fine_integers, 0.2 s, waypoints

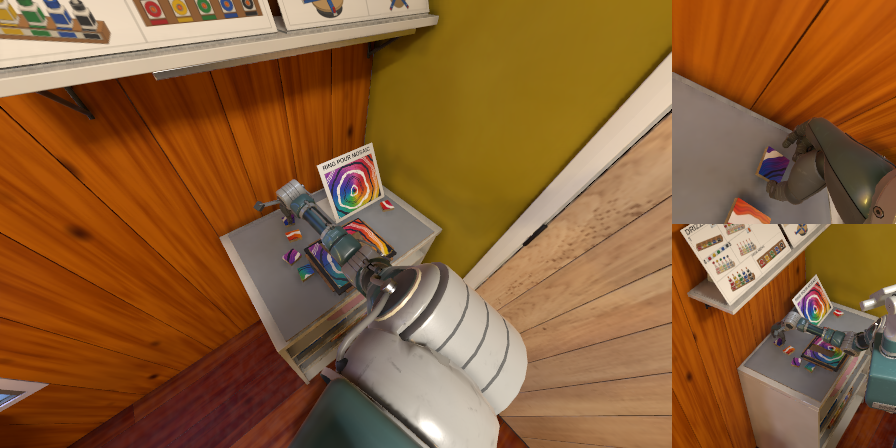R 616 -433 908, 1 -1 -100, 88 -48 2, 36, tips 15 12 124, 15 81 125, 6 43 74, -10 40 66, -22 39 60. Base. Head -53 49. Camera 100 -67 1557, 39 -52 -76, -80 -60 0
61647,-43312,90825,26875,15941,81,3567,1507,1163,12444,1518,8134,12546,628,4327,7395,-982,4019,6600,-2151,3867,5952,0,0,0,-9236,8549

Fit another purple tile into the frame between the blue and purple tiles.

61615,-43392,89824,26874,15942,70,3583,1508,1124,12446,1520,8150,12547,629,4396,7345,-982,4015,6557,-2130,3870,5963,-16,0,1,-9226,8526
